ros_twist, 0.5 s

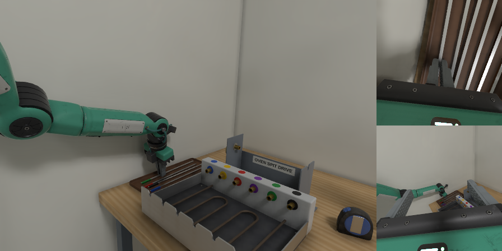R 469 -71 593, 26 96 -7, 96 -26 -4, 110. L 609 590 20, 21 20 -96, 25 -96 -14, 5. Camera 235 -139 407, 54 80 -24, 83 -56 2

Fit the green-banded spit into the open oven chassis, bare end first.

right_twist: {linear: {x: 0.000, y: 0.001, z: 0.000}, angular: {x: 0.00, y: 0.00, z: 0.00}}
right_gripper: {position: 0.110}
left_twist: {linear: {x: 0.023, y: -0.046, z: 0.105}, angular: {x: -0.03, y: -0.05, z: 0.12}}
left_gripper: {position: 0.001}
